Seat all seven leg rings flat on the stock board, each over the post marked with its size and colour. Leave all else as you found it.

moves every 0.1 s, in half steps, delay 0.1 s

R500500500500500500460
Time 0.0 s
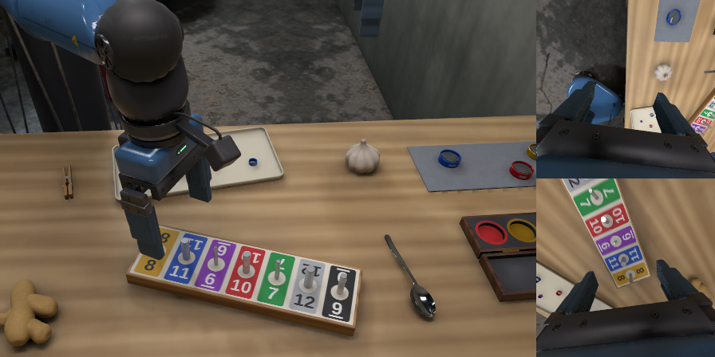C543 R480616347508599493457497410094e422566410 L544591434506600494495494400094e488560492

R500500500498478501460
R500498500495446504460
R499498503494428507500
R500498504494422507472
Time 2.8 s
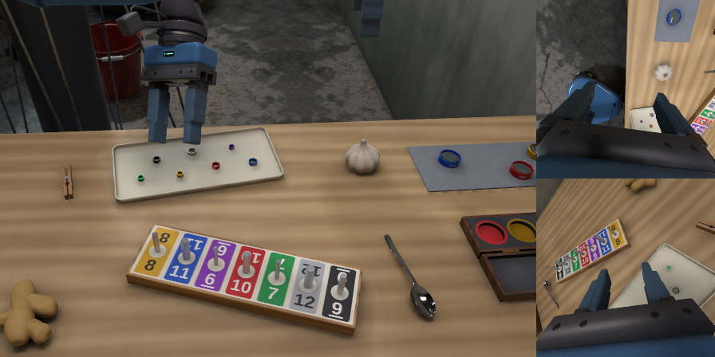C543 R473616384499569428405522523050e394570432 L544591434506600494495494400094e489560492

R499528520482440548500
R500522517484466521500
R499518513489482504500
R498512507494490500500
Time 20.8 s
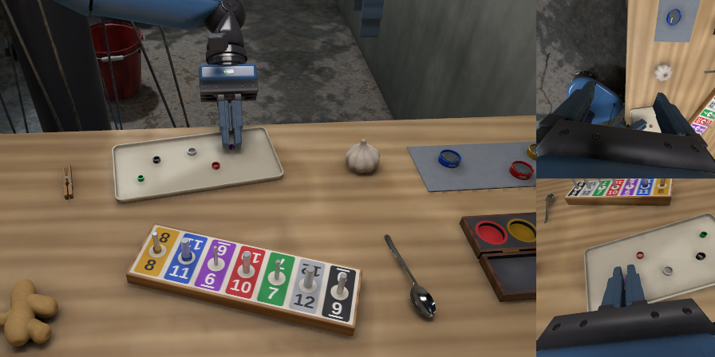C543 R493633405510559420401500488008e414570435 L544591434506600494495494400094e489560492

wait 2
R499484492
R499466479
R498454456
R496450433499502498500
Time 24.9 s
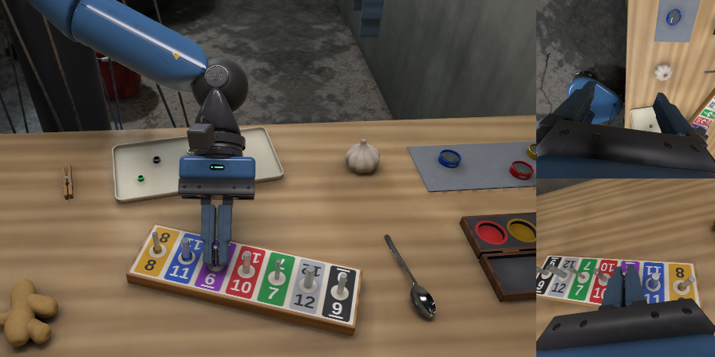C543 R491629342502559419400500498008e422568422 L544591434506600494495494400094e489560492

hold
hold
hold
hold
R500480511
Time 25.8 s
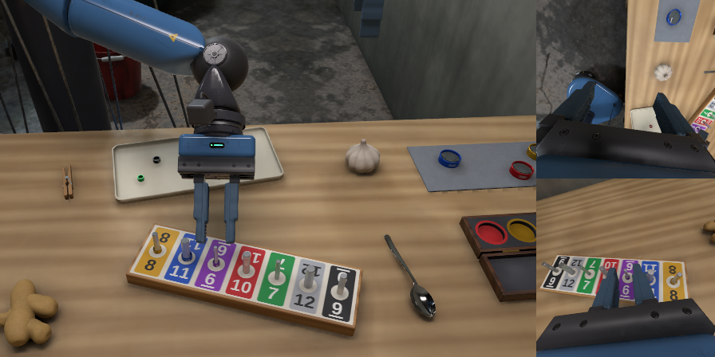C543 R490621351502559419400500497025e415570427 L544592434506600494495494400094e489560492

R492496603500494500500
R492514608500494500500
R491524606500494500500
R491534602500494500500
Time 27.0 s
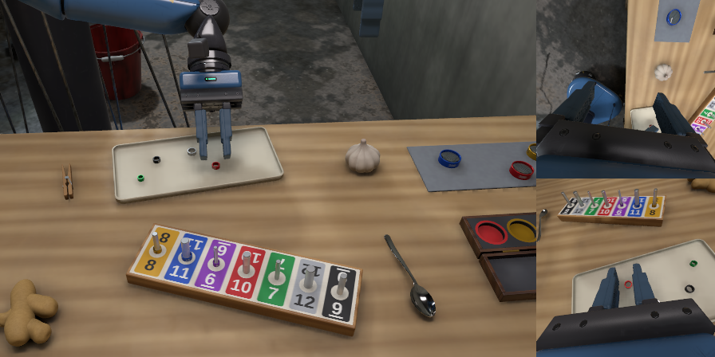C543 R487630393511558420401500487025e405571432 L544591434506600494495494400094e489560492

R501520502
R501518502
R500512500
hold
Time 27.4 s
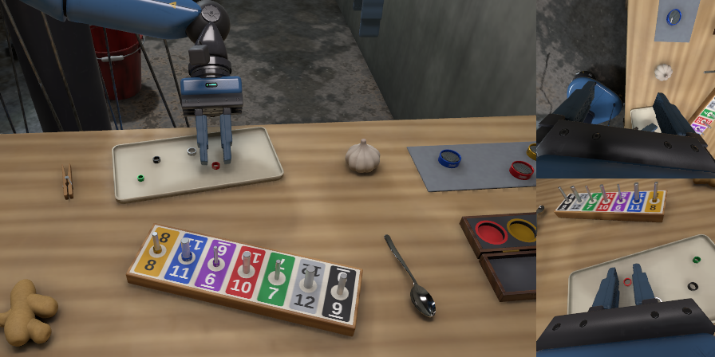C543 R487633393511558420401500487025e406570432 L544591434506600494495494400094e488560492

hold
hold
R501500502501500502475
hold
R500500500500500500500
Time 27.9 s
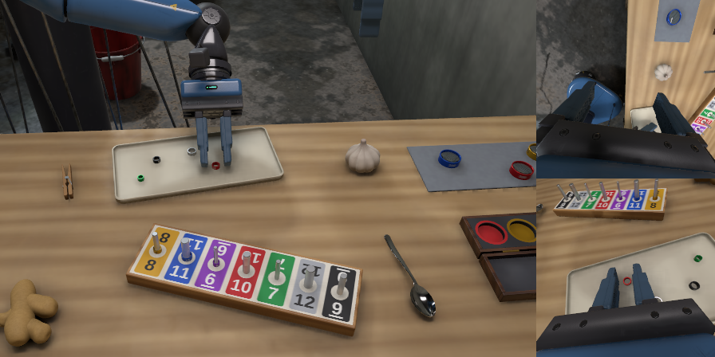C543 R487633393510559420401500487025e407570432 L544591434506600494495494400094e488560492

hold
hold
hold
hold
hold
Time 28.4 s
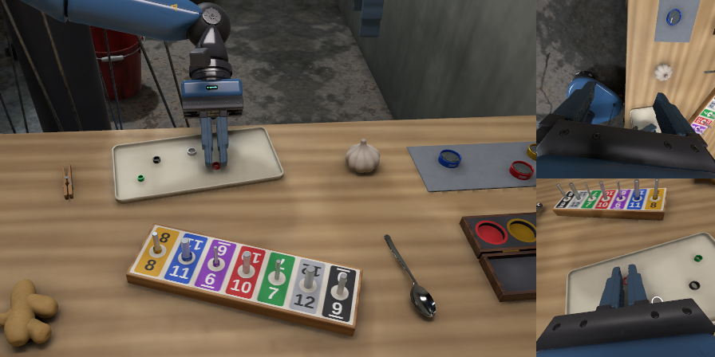C543 R487634393510559420401500487012e407570432 L544591434506600494495494400094e489560492

R501482491
R505462479
R511450455500502500500
R515446432500504500500
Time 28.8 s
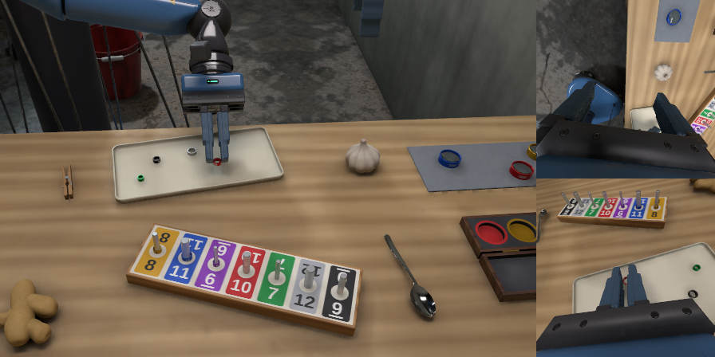C543 R488627388510559420401500488012e406570432 L544591435506600494495494400094e489560492

R520450418499506498500
R523460408497506499500
R525472403498506501500
R525480401500508500500
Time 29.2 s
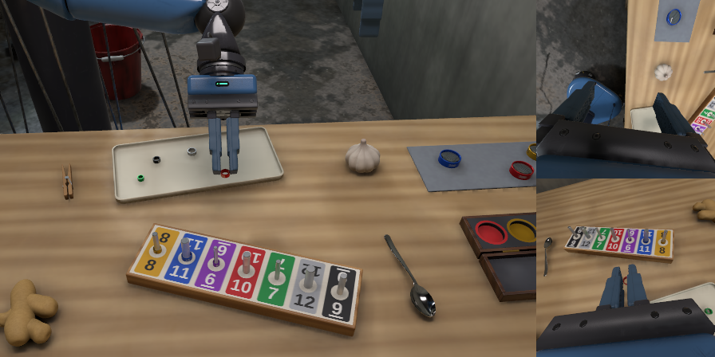C543 R493618368506559419400500492012e412570430 L544591434506600494495494400094e488560492

R525488401500508500500
R523496402500506500500
R521506413500504500500
R518514429
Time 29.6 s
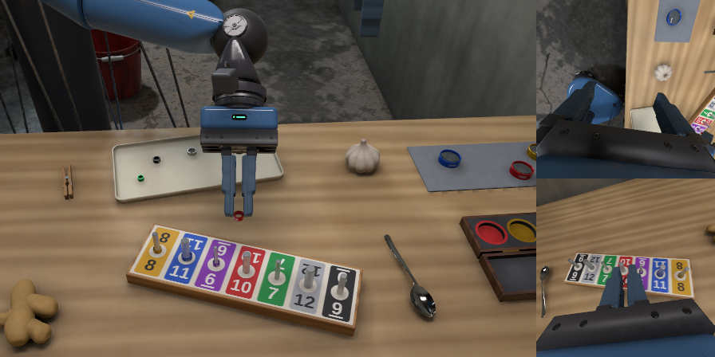C543 R499617346502559419400500497012e424567423 L544591434506600494495494400094e488560492

R511514455
R505510479
R502506495
hold
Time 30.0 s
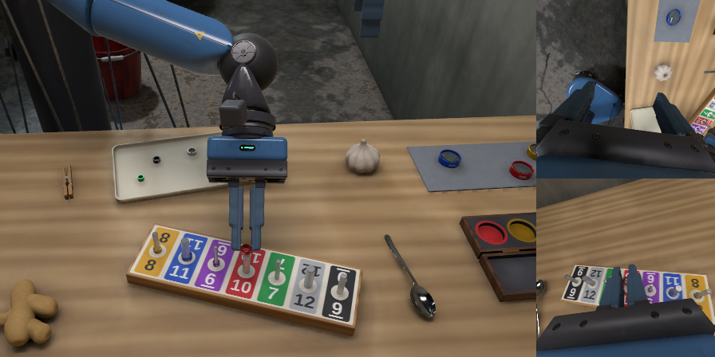C543 R500619340502559419400500497012e428566420 L544591434506600494495494400094e488560492

R501500502
hold
hold
R500502500
R500504500
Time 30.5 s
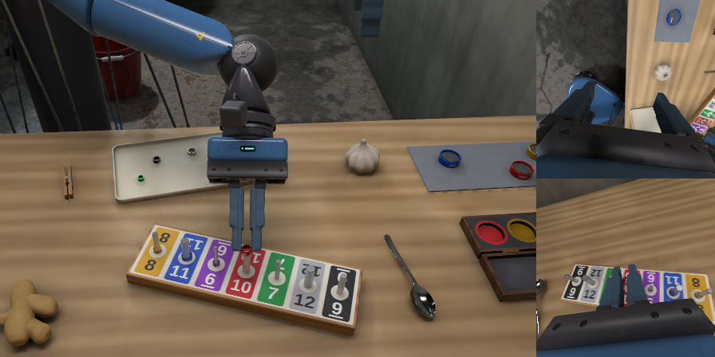C543 R500620340502559419400500497012e428566420 L544591434506600494495494400094e489560492

R500506500
R500508500
R500506500
hold
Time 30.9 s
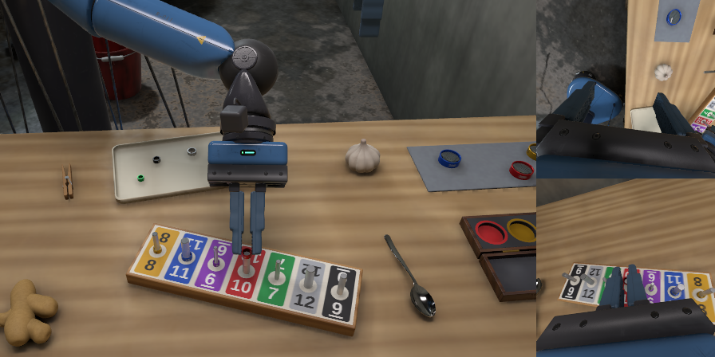C543 R500621340502559419400500497012e429566419 L544591434506600494495494400094e489560492

hold
R500512500
R500524500
R500530500
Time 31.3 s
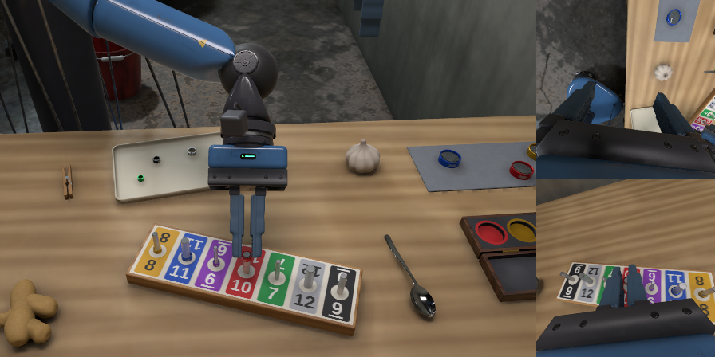C543 R501624340502559419400500497012e430565419 L544591434506600494495494400094e489560492

R501530502
R499522503
R498514501
hold
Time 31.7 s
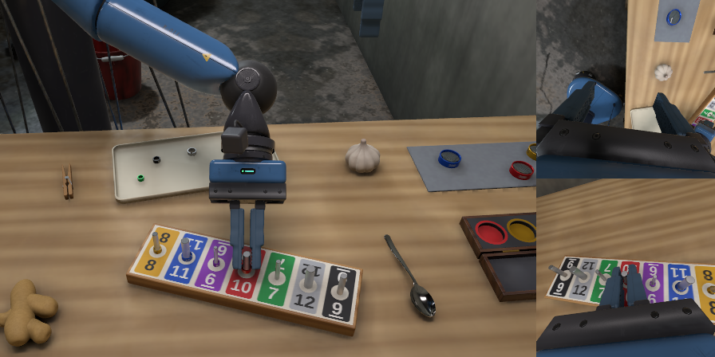C543 R500629340502559419400500497012e432565418 L544591434506600494495494400094e489560492

hold
R500500500500502500513
hold
R500500500500500500500
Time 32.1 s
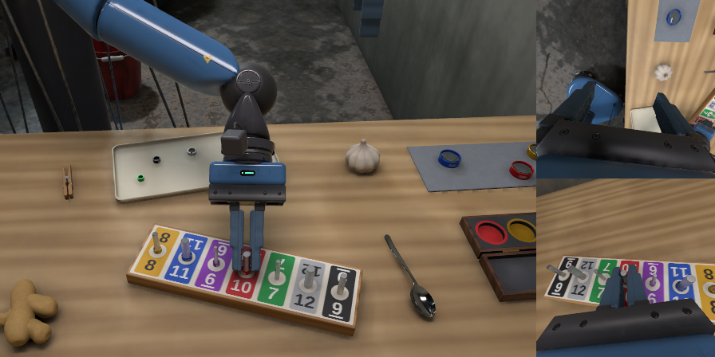C543 R500629340502559419400500498012e432564418 L544591434506600494495494400094e488560492

hold
hold
hold
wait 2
R500480511
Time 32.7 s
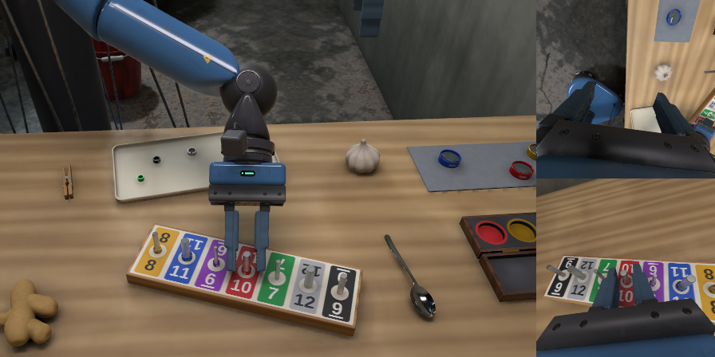C543 R500629340502559419400500498025e432564418 L544591434506600494495494400094e489560492

R498462522
R479454540
R458454559500498500500
R441470571
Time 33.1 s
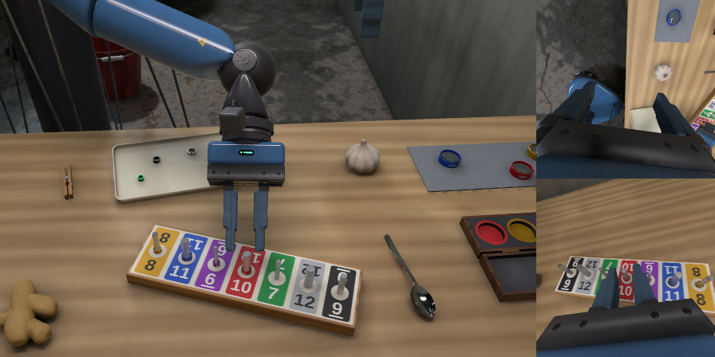C543 R497621347502559419400500497025e421568424 L544592434506600494495494400094e489560492

R428490574498496501500
R421506575498496501500
R421514575500496500500
R422518572500494500500
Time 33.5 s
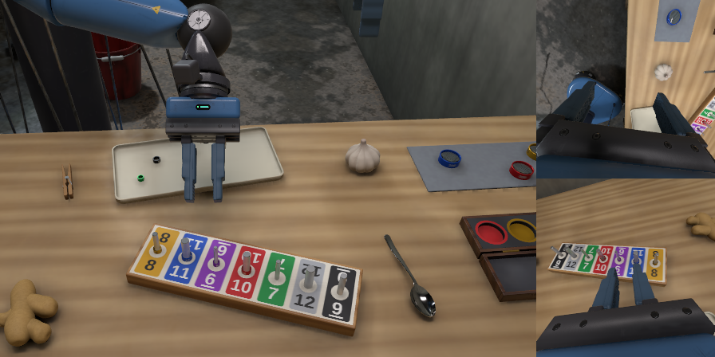C543 R482620363505559419400500494025e400571432 L544591435506600494495494400094e489560492

R424524569500494500500
R425530569500494500500
R430534565
R447532548500496500500
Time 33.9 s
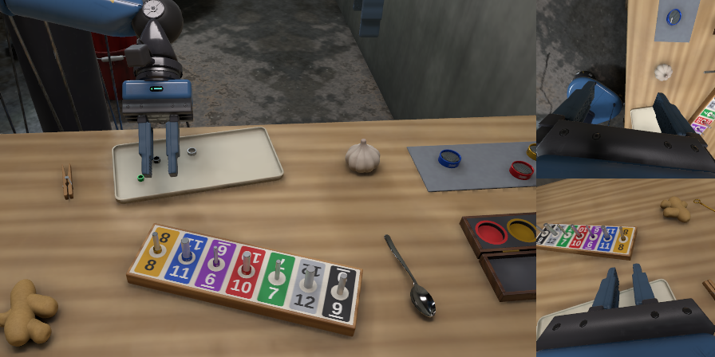C543 R465625379509559420401500489025e382568433 L544591434506600494495494400094e489559492

R468528529500496500500
R484518515
hold
hold
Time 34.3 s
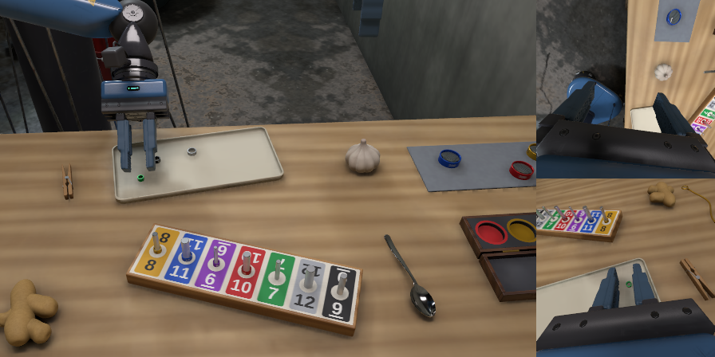C543 R459630385510559420401501488025e378567432 L544591434506600494495494400094e489560492

hold
R500508500
R500518500
R500518500
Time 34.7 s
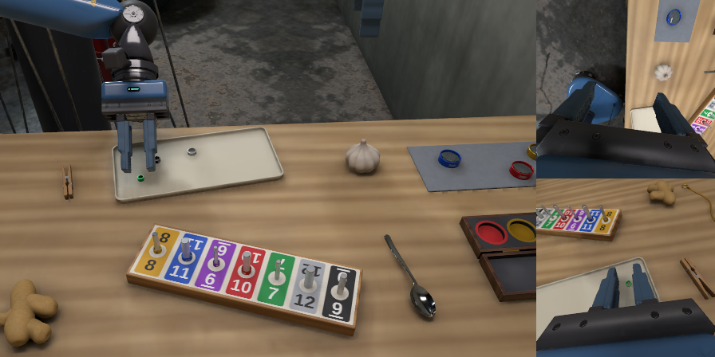C543 R459631385510559420401500488025e379567432 L544591434506600494495494400094e489560492

R500512500
hold
hold
hold
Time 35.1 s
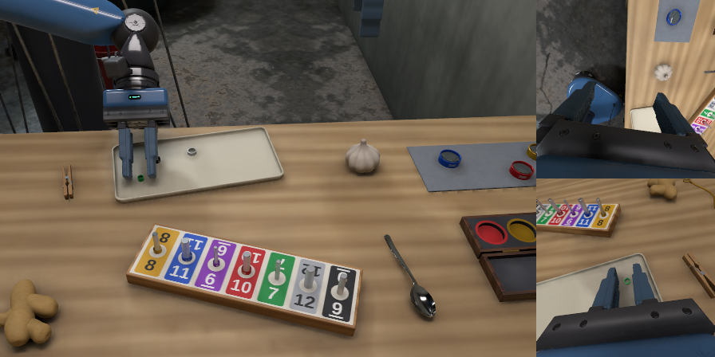C543 R459633385510559420401500488025e379568432 L544591434506600494495494400094e488560492

R500500500500500500475
hold
hold
hold
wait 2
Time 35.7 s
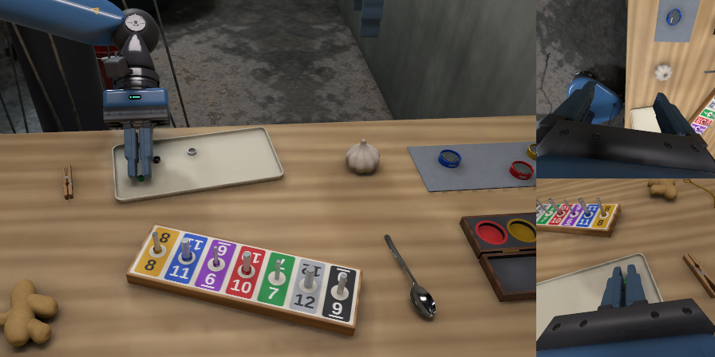C543 R459633385510559420401500488009e379568432 L544591434506600494495494400094e489560492

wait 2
R506482493
R519464482
R539454466
R556450449498502501500
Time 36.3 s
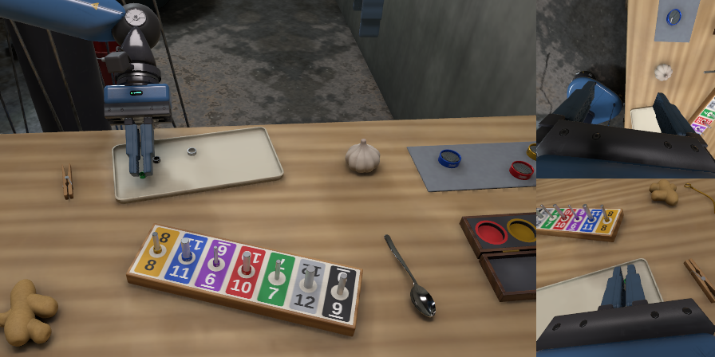C543 R462628382510559420401500488009e381568433 L544591434506600494495494400094e489560492

R568454438498504501500
R573464434500506500500
R576472431500506500500
R576478429500506500500
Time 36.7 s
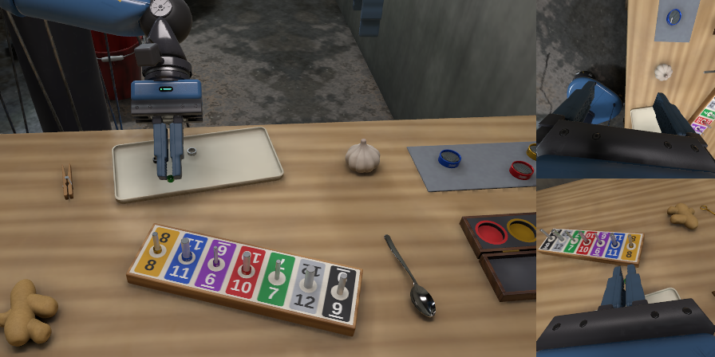C543 R477619368507559420400500491009e399571432 L544591435506600494495494400094e489560492

R576484429500506500500
R578488430500506500500
R578494430500504500500
R576500431500504500500
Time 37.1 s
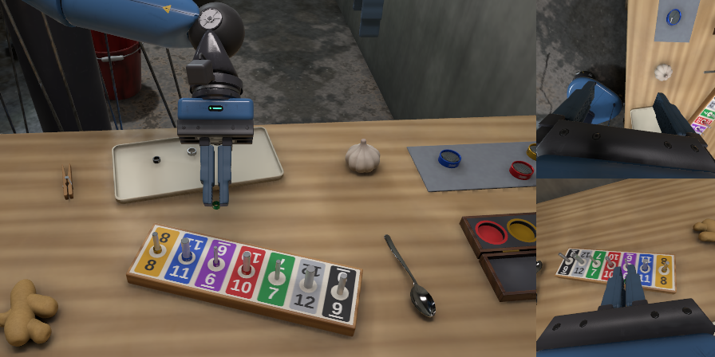C543 R495616351503559419400500496009e421568425 L544591434506600494495494400094e488560492

R568508438
R558514450
R537514469
R518512487 L498498501
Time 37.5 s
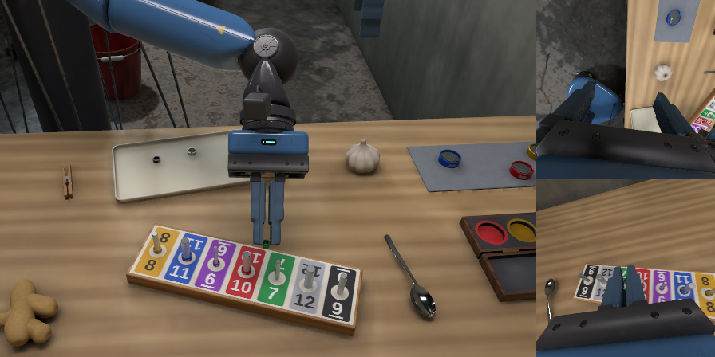C543 R509618338501559419400499498009e438562416 L544592434506600494495494400094e488560492

hold
R500502500
hold
hold
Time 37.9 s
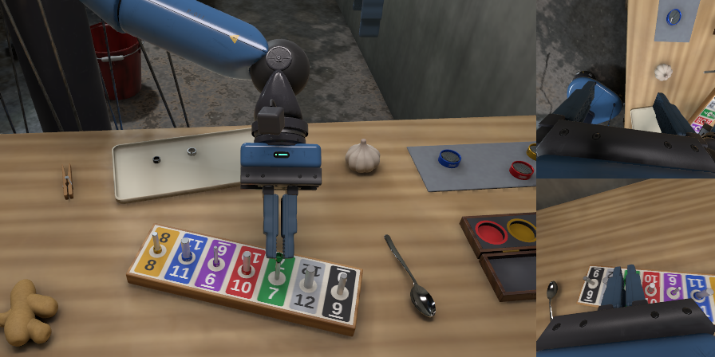C543 R510619337502559419400500497009e439561416 L544591435506600494495494400094e488560492

R500502500
R500504500
R500506500
R501508502
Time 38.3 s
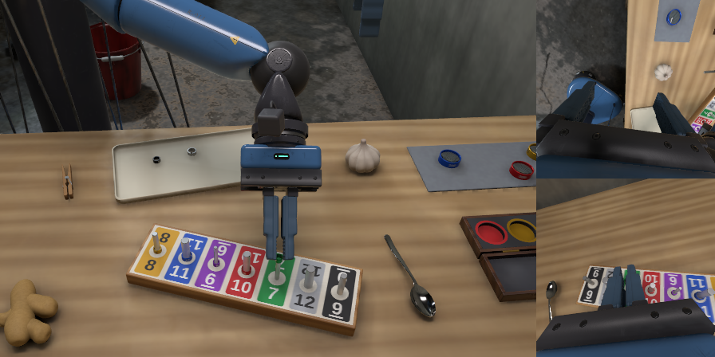C543 R510620337502559419400500497009e439561415 L544591434506600494495494400094e488560492

R501506502
hold
hold
hold
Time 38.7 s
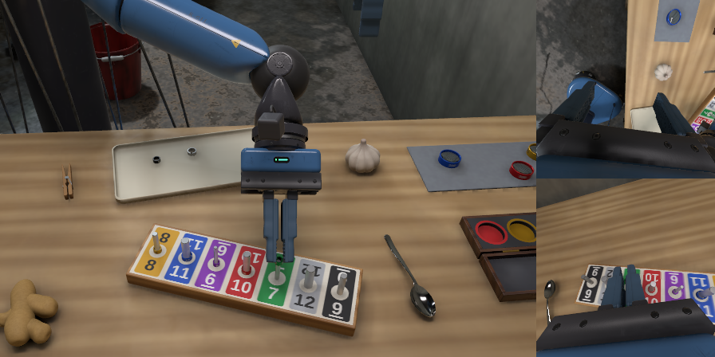C543 R510621337502559419400500497009e440561415 L544591434506600494495494400094e488560492

R500512500
R500524500
R498530501
R498530501
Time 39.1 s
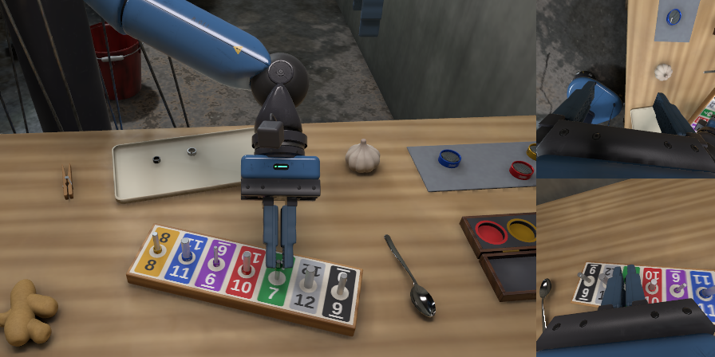C543 R510626337502559419400500497009e442560414 L544591434506600494495494400094e488560492

R500522500
R500512500
hold
hold
